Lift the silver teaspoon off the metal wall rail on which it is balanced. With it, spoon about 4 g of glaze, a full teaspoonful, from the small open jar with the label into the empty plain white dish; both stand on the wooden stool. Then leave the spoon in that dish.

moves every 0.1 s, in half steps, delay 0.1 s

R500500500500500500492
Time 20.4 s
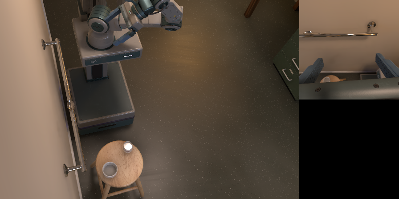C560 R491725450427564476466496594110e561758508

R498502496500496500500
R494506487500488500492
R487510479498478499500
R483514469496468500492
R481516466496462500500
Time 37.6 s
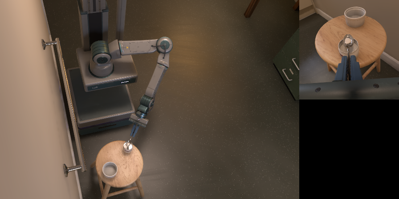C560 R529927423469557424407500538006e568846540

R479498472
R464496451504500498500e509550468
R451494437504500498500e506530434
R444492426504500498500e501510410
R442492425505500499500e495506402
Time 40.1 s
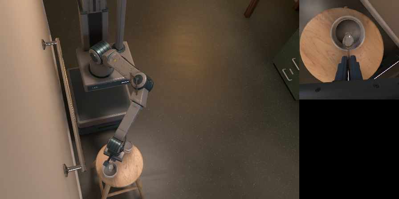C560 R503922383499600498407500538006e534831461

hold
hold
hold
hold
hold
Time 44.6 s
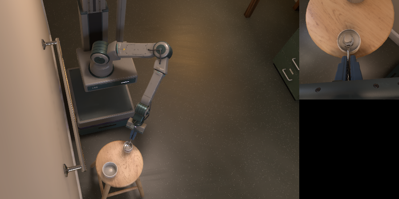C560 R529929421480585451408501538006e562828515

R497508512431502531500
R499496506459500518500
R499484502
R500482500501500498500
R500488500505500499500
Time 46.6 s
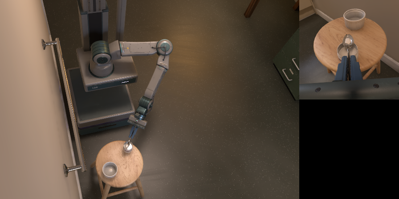C560 R526926419469557424408501538006e568851539

R444494426505500499500e503510411
R444492426505500496500e496498403
R446496427505500496500e487486395
R446494429506500497500e480476396
R457494443515500495500e471448402
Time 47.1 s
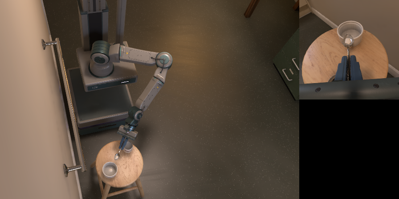C560 R512925399470562427408501539006e568852515

R471494458524500491500e455410402
R484494472529500487500
R491492476531500486500e421378410
R496490479534498485500e431418427
R494490478534498485500e452464444
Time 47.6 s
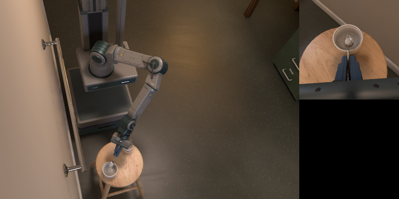C560 R506923389477580444408500539006e554829489

R493494484534500485500e465494449
R492496486536500486500e467504449
R494498487536500486500
R495498485534500485500
R495498485534500485500
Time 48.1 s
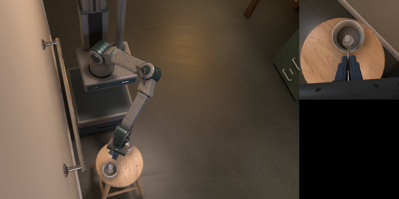C560 R504922385488596474408499539006e544826474

R494496487531498486500
R494498490525498489500
R497498494516500493500
R499498497509500496500
hold
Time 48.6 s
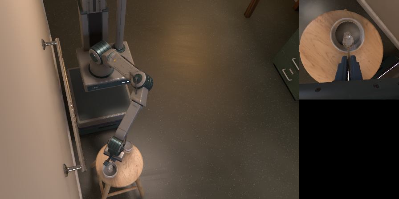C560 R503922383497600496408499538006e533830462

R500500500
hold
hold
hold
hold
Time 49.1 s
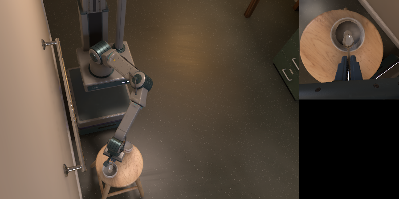C560 R503922383498600497408499538006e533830461

hold
hold
hold
R500498500
R501488503497500501500
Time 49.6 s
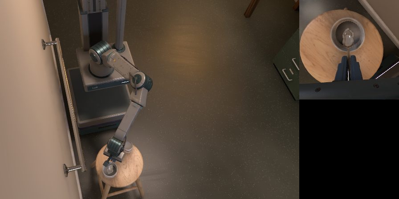C560 R503922383498600497408499538006e533830461

R501474505496500502500
R506458513494500503500
R515450522494500503500e518458541
R529460542494500503500e528456556
R540478558494500503500e537462568
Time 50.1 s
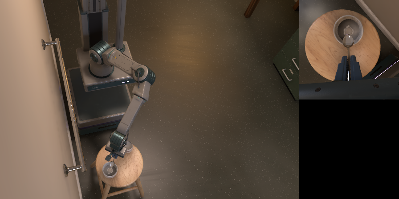C560 R505912386496600492408499538006e536824467

R551490571495500504500
R554494578496500502500
R558498580496500502500
R555500576496500502500
R549506570496500502500e528482574
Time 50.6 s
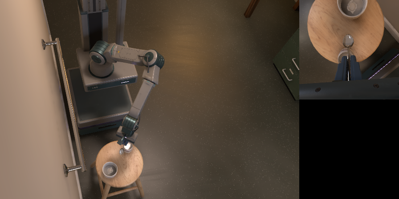C560 R519910406493599487408499538006e546815488

R541510561496502502500
R529512542497500501500
R518510524
R507506511500500500500
R502502504
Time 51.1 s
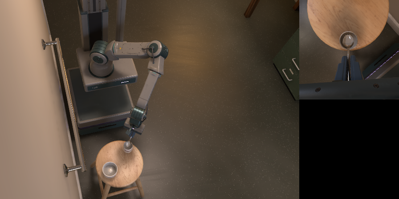C560 R527913418493598484408499538006e552813502

hold
hold
R499510497
R498522496503500499500
R498536496
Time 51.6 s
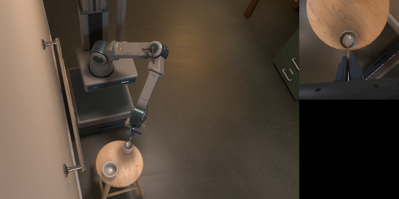C560 R527914418492598484408499538006e552814502

R498544496501500498500
R498548496
R499546497e502520480
R501536498497500501500e501516487
R498526499
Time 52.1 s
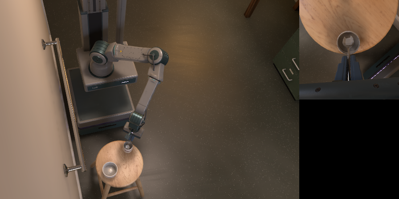C560 R527926417493599485408499539006e553819497

R500514500500500500500
hold
hold
hold
hold
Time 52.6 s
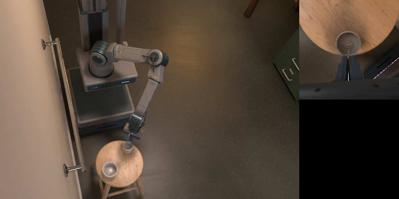C560 R527929417493599485408499538006e554821495

R501498503496500502500
R503498511478500510500
R508496518455500518500
R511500525434500526500
R508508526421500533500
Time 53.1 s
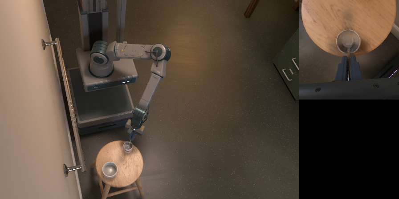C560 R528928419485592463408500538006e558822506

R504512521420502534500
R497508512431502531500
R499496506459500518500
R499484502
R498482499503500499500
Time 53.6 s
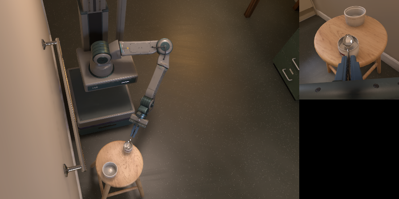C560 R529929423468554422408501538006e568850540

R500486500
R500492500503500499500
hold
hold
hold
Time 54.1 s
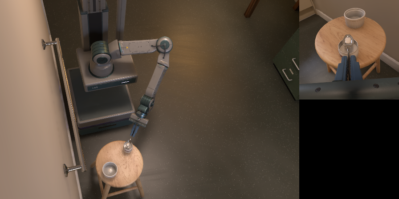C560 R529926423468556423408500538006e567845539

hold
hold
hold
hold
hold
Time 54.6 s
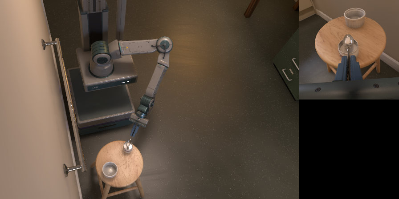C560 R529926423468556423408500538006e567845539

hold
hold
R491500488
R479498472503500499500
R462496450504500498500e509554468
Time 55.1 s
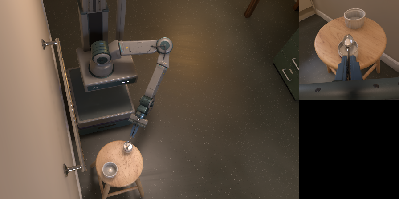C560 R528926421468556423408500538006e568846539

R449494436505500496500e507540437
R446494427506500497500e503520416
R444494426506500497500e497504406
R444494426506498497500e490500402
R446494429506498497500
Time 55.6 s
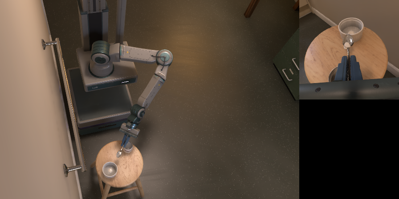C560 R515925403470561427408500539006e569854521

R460494442515500495500
R473494459522500490500
R484494472529500487500
R490494478533500487500e430384410
R494490478534498485500e430408422
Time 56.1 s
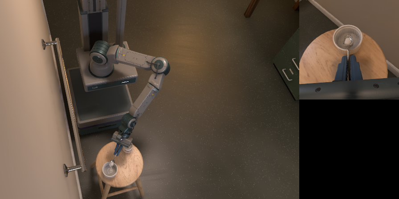C560 R506924391475576440408500538006e560838495

R495490481535498483500e444448437
R494494483534500485500e460484446
R493496484534500485500
R492498486534500485500
R494498487534500485500
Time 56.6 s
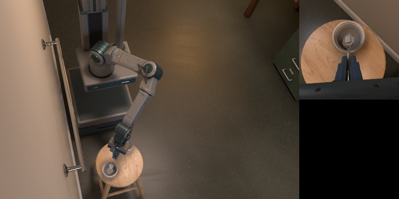C560 R504922386487594467408500538006e546826477

R496498486534500485500
R494496487533498487500
R494498490525498489500
R497498494516500493500
R499498497507500495500
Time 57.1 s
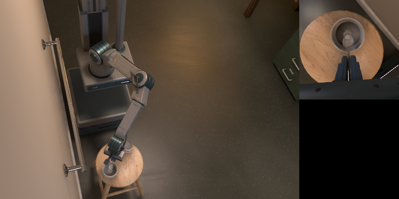C560 R503922383497600495407500538006e535830463

hold
R500500500500500500500
hold
hold
hold
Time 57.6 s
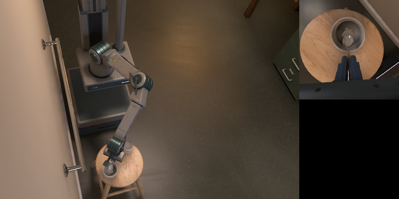C560 R503922383499600497407500538006e533830461

hold
R501506498494500503500
R499512497487500506500
R499520497479500508500
R499526497472500512500e533500531
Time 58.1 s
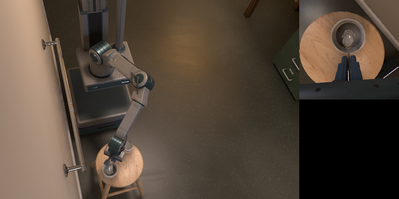C560 R503924382496599490407500538006e535831463

R499528497471500513500
R498524499472502512500
R500522500479502508500
R501518503484500507500
R499514502490500506500
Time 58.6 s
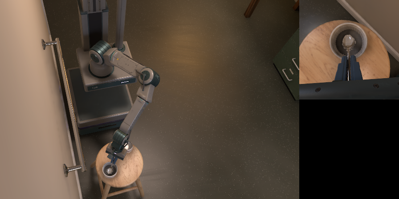C560 R503930382486594468408500539006e543832470

R500510500494500503500
hold
hold
hold
R501500503500500500522
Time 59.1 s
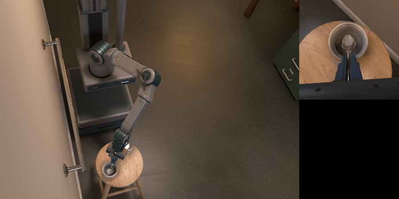C560 R503932382485592464408499538006e545833472

R500498504500498500540
R501490505500498500540
R504476509500500500532
R509460519497500501500
R512446528493500500521e512456544
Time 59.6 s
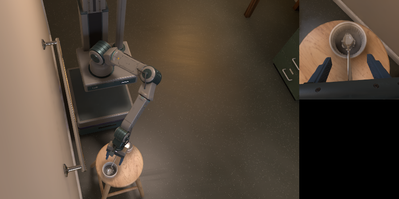C560 R503929384485592464407500538074e545831473

R515444534485500505500e519450562
R516446540475500511515
R519448546470500512500
R517452547470500512500
R513462538477500512500
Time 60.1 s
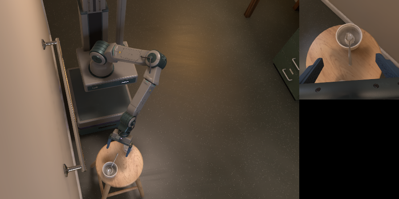C560 R508914394479582446407501537110e550819491

R508476526485500510500
R502488513493500505500
Re500498507
hold
hold
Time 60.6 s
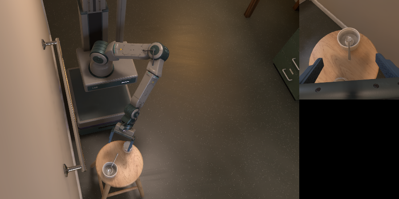C560 R509909399475575438407500537110e554816502

hold
hold
hold
hold
hold
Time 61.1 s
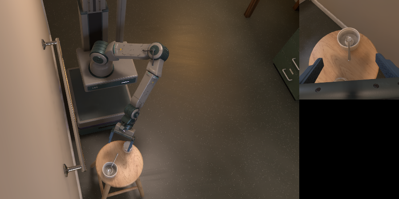C560 R509909399475575438407500537110e553816502

hold
hold
hold
hold
hold
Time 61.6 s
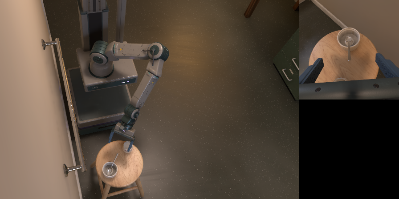C560 R509909399475575438407500537110e553816502

hold
hold
hold
hold
hold
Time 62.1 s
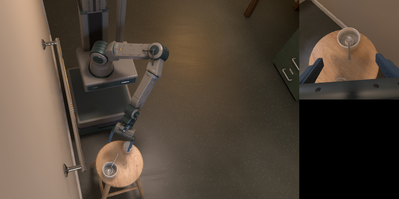C560 R509909399475575438407500537110e553816502

done
